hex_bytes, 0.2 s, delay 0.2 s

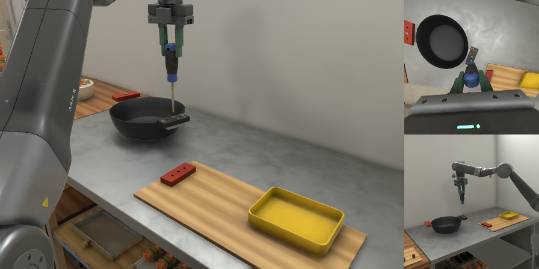R -80 168 910, 0 100 0, 91 0 -42, 32. Base. Camera 1312, 0 41 91, 100 -1 0

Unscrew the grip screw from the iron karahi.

8038068008007FACEACA9800800800
